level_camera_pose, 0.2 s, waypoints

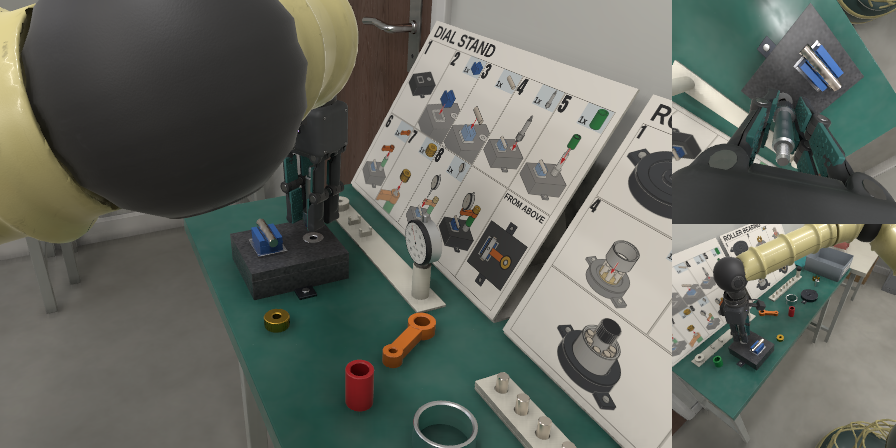R -34 377 741, 0 100 0, -75 -1 66, 24. Camera 460, 0 48 88, 100 1 0
R492594435500600500425499566024

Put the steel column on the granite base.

R492595435500600500423499563015
